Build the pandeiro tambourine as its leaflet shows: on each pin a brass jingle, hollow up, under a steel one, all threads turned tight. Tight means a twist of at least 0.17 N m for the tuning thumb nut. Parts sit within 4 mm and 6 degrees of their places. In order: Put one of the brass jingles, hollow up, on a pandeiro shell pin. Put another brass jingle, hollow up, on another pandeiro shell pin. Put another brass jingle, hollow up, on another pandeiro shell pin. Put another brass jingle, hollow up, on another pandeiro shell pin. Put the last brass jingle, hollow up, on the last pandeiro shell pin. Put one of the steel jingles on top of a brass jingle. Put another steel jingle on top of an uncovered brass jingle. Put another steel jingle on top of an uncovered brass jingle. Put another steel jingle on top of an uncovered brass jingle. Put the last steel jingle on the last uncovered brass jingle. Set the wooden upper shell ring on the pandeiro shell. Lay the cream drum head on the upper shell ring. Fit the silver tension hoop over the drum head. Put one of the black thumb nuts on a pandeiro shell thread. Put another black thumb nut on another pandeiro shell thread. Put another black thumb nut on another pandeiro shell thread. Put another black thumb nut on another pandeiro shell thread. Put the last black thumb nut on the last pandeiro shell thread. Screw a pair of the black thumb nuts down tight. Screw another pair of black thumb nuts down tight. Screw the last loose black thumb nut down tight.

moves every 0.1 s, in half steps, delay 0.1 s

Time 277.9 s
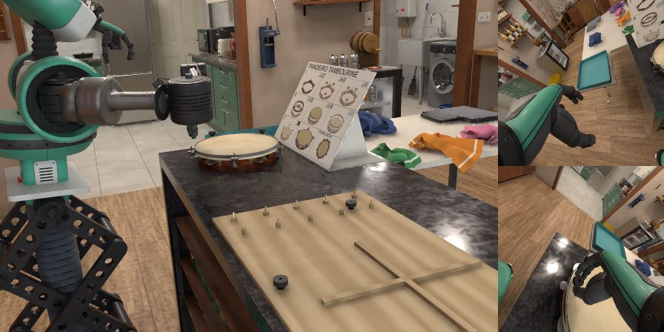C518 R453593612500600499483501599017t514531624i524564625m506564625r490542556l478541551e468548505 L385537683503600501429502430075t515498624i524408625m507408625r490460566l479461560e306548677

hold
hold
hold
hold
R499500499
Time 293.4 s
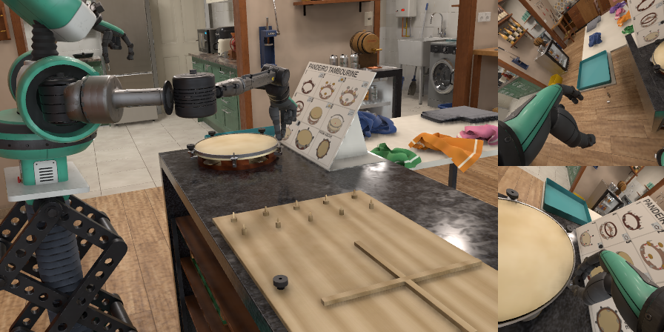C518 R519597609501600500522500598017t515531624i524563626m507563625r490542556l478542551e469547516 L385537683503600501429502430075t515498624i524408625m507408625r490460566l479461560e306548677

hold
R499502499
R499508499
R501510499
R501510499
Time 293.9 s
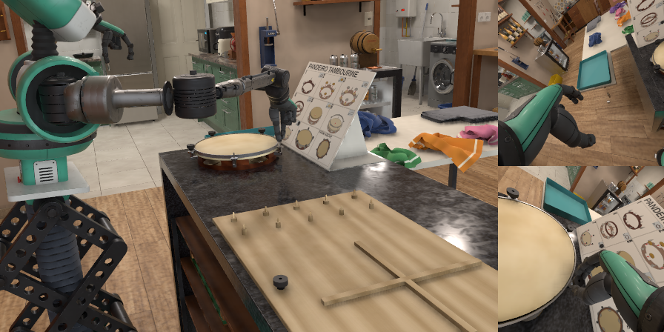C518 R519598609501600500522500598017t515531624i524563626m507563625r490542556l478542551e469548515 L385537682503600501429502430075t515498624i524408625m507408625r490460566l479461560e306548677

R500510500
R500510500
R500510500
R500510500
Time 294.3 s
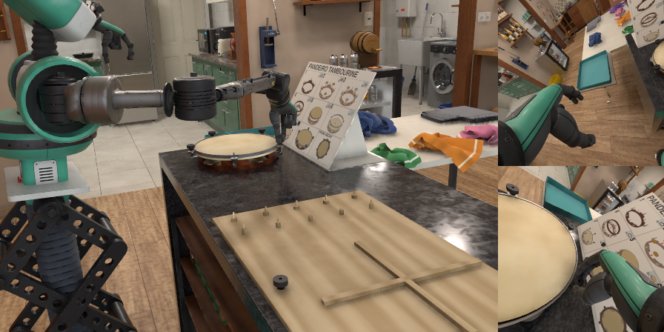C518 R519601609501600500522500598017t515531624i524563626m507563625r490542556l478542551e469549515 L385537682503600501429502430075t515498624i524408625m507408625r490460566l479461560e306548677

hold
R500500500
hold
hold
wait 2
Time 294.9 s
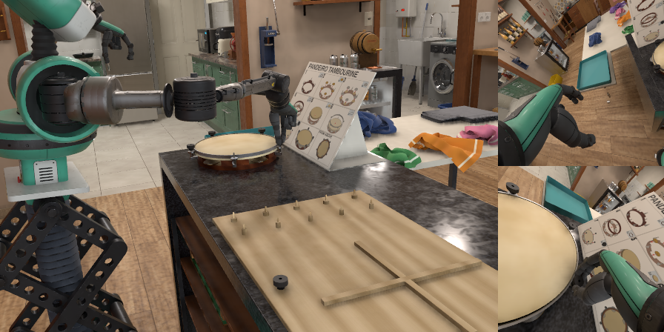C518 R519601609501600500522500598017t515531624i524563626m507563625r490542556l478542551e469549516 L385537682503600501429502430075t515498624i524408625m507408625r490460566l479461560e306548677

hold
R501500499500506500500
R501500499500534500500
R501500499500566500500t500509498i499494498m499495498r500501499
R500500500500582500500
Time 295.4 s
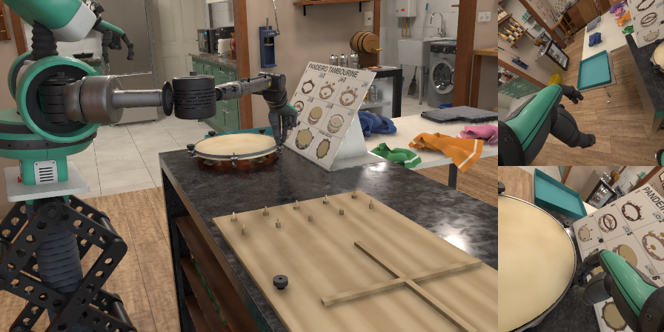C518 R519601609501600500538500592017t515531624i524564626m507563625r490542556l478542551e469548514 L385537683503600501429502430075t515498624i524408625m507408625r490460566l479461560e306548677

R500500500500588500500e500498506
R501500499500592500500
R501500499500600500500
R500500500499608501500
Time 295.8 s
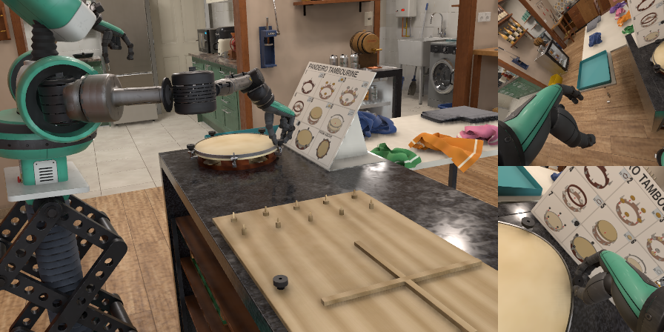C518 R519601609500600500587500549017t514531624i524563625m506562625r490543556l478542551e469546515 L385537683503600501429502430075t515498624i524408625m507408625r490460566l479461560e306547677

R499500501500612500500
R499502501500608500500
R497502500499570501500
R497500500499528501500t503510497
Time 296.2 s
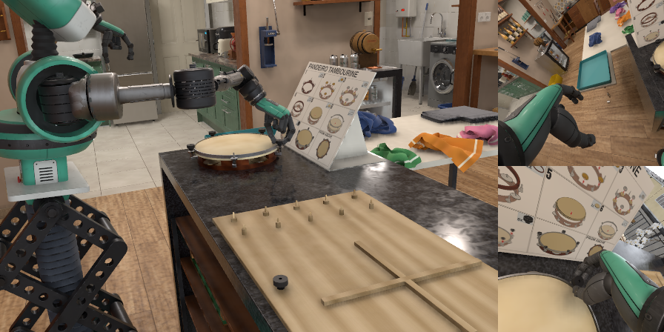C518 R520601609501600500597499474017t514531624i524563625m506562625r490543556l478542551e468546532 L385537683502600501429502430075t515498624i524408625m507408625r490460566l479461560e306547677

hold
hold
hold
hold
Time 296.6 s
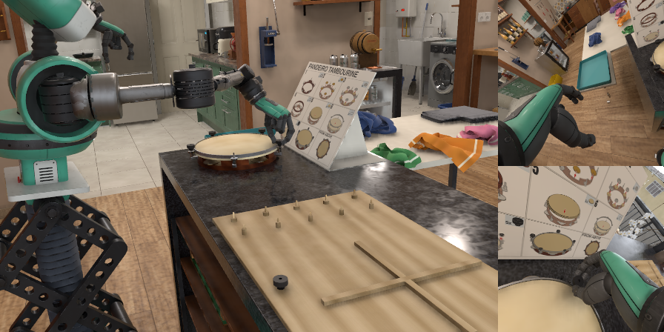C518 R519601609500600499595500469017t515531624i524564625m506562625r490543556l478542551e467547536 L385537682502600501429502430075t515498624i524408625m507408625r490460566l479461560e306547677

Rt500505499i499496499m500498499
Rt500501500i500499500m500499500
Rt500499500i500501500m500501500
Rt500498500i500502500m500502500
Rt500498500i500502500m500502500
Rt500497500i500502500m500503500
Rt500493500i500507500m500508500r500499502l500499501
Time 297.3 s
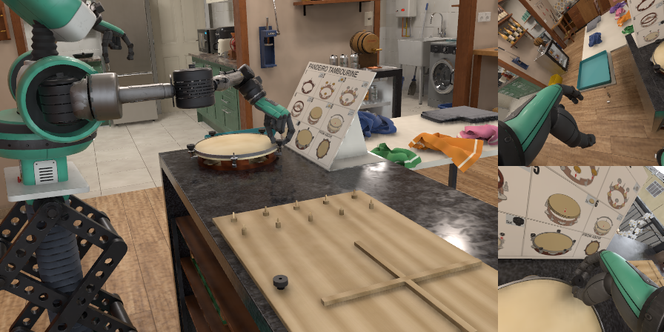C518 R519601609500600499595500469022t515529624i524566626m506565625r490543556l478542551e467547536 L385537683503600501429502430075t515498624i524408625m507408625r490460566l479461560e306547677

Rt500493500r500498506l501498505
Rr500499504l500498504
Ri500501500m501502500r500498504l501498504
Rt500499500r500499505l501498503
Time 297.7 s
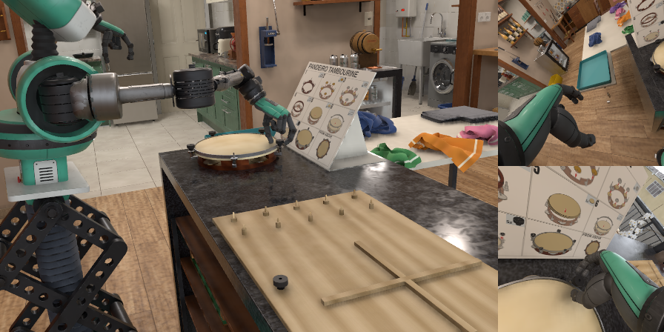C518 R519601609500600499595500469036t515522624i524573626m506572625r490541560l478540555e467547536 L385537683503600501429502430075t515498624i524408625m507408625r490460566l479461560e306547677

Rl501499503
hold
Rr500500502l500500501
R500490497l500500501
R499468496
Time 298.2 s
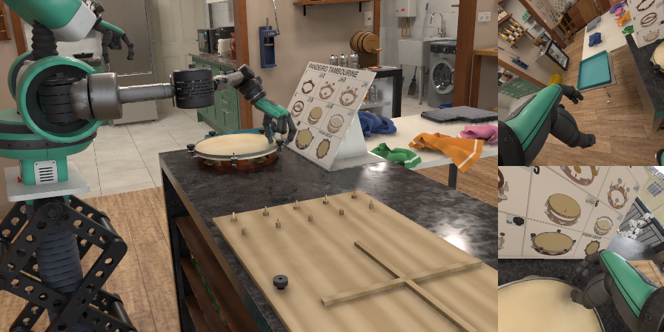C518 R519601609500600499595500469036t515521624i524573626m507573625r490540565l479538558e467547536 L385537683503600501429502430075t515498624i524408625m507408625r490460566l479461560e306547677

R499454487l500501501e503474486
R499458467
R499472439500502500500
R497486407500506500500
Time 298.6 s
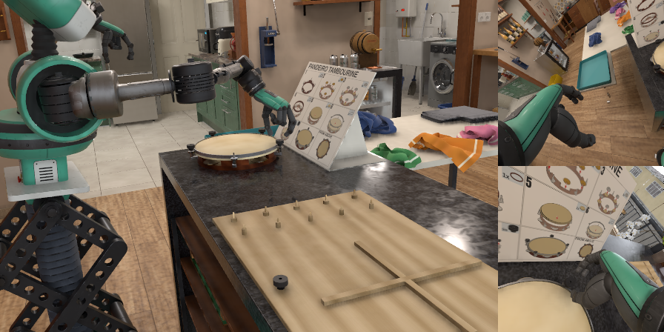C518 R519594606500600499595500469036t515521624i524573626m507573625r490540566l478539559e468542532 L385537683503600500429502430075t515498624i524408625m507408625r490460566l479461560e306547677

R494494384500506500500e507494391
R493496371500506500500e497494378
R493498366499506501500e486496378
R493500366499508501500
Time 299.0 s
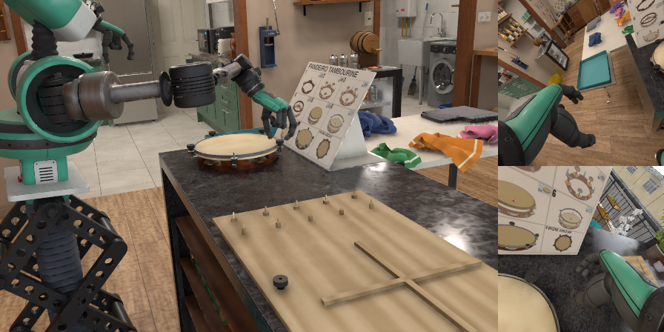C518 R518592583501600500594499465036t515521624i524573626m507573625r490540566l478539559e469541509 L385537682502600500428502430075t515498624i524408625m507408625r490460566l479461560e306548677

R493498366499508501500
R492500364499506501500
R492500364499506501500
R493502366499508501500
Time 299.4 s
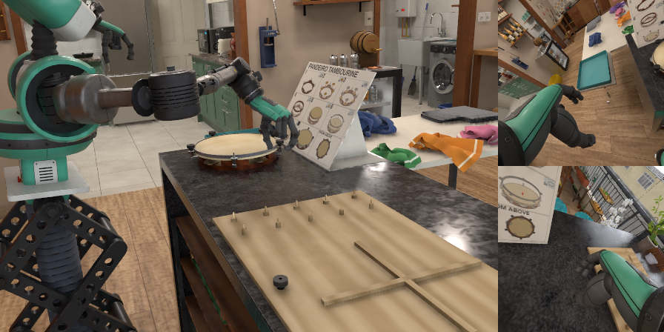C518 R516591554501600500592499461036t515521624i524573626m507573625r490540566l478539559e461543484 L385537683503600500429502430075t515498624i524408625m507408625r490460566l479461560e306547677

R493500366499508501500
R493498366500506500500
R492498367500506500500
R492500367499506501500
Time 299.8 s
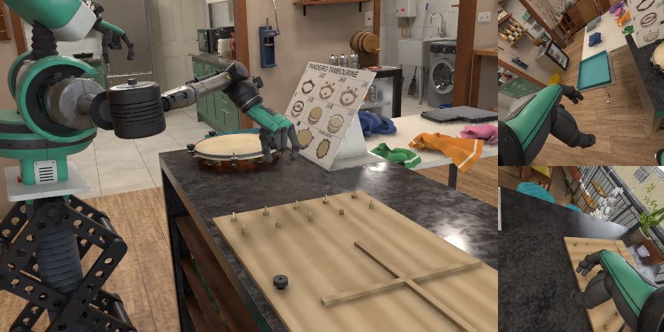C518 R515592525501600500590499456036t515521624i524573626m507573625r490540566l478539559e446545463 L385537682503600500429502430075t515498624i524408625m507408625r490460566l479461560e306547677

R492500367499506501500
R492500367500508500500e415514452
R492500367500508500500e419518462
R492500367500506500500e425518470
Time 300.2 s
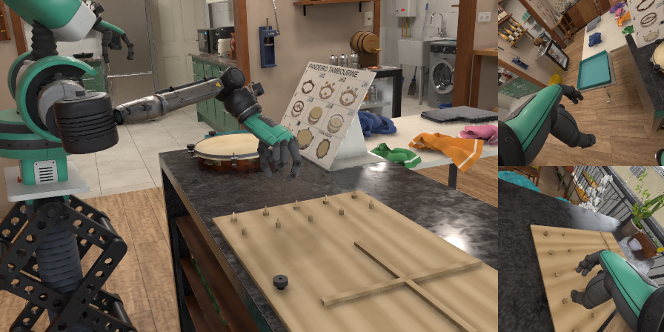C518 R513592496500600500588500452036t515521624i524573626m507573625r490540566l478539559e427547450 L385537682503600501429502430075t515498624i524408625m507408625r490460566l479461560e306548677

R493496368500506500500e432514477
R492498367500508500500
R490502366500508500500
R492500367499506499500
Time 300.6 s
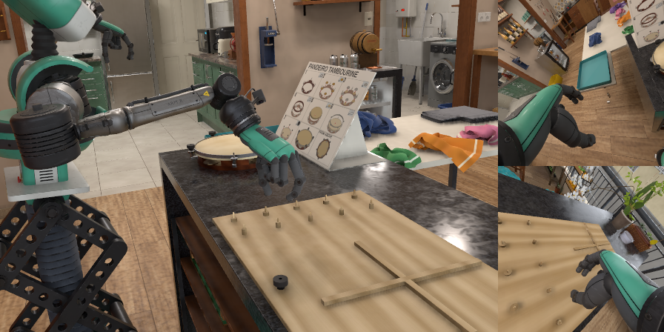C518 R511591468500600500585500447036t515521624i524573626m507573625r490540566l478539559e412550445 L385537682503600501429502430075t515498624i524408625m507408625r490460566l479461560e306547677

R492502373499506499500
R493508383499506499500e477508497
R493516397500506500500e487510499
R496526417500506500500
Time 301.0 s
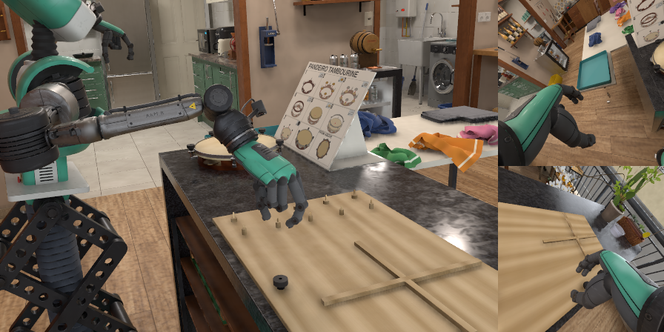C518 R510592440500600500583500444036t515521624i524573626m507573625r490540566l478539559e404551444 L385537682503600500429502430075t515498624i524408625m507408625r490460566l479461560e306547677

R497534435
R497536452497504500500
R497526469
R499512487
